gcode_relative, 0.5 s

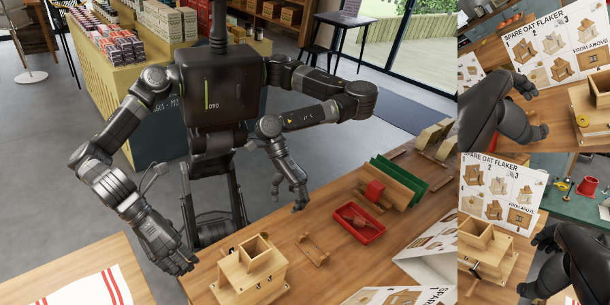R 535 -240 272, -12 44 -89, 96 27 0, 67, tips 14 5 124, 21 88 126, 4 88 126, -13 88 122, -28 90 109. L 462 64 262, 21 -12 -97, -86 -50 -12, 50, tips 15 -14 125, 23 -79 125, 7 -79 125, -9 -40 66, -21 -40 59. Base. Camera 953 -279 884, -75 25 -61, 30 95 3

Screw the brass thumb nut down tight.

M2
